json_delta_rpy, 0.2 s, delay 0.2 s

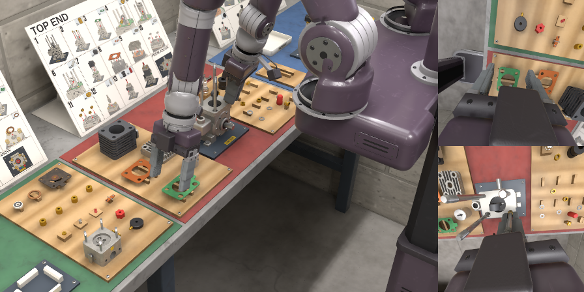R 409 -29 982, 26 2 -97, 10 -100 1, 10. L 371 261 934, 0 26 -97, 100 0 0, 70. Base. Camera -291 1036 1771, 46 -66 -59, -82 -58 2

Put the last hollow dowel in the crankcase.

{"right": {"grip": 0.26}}
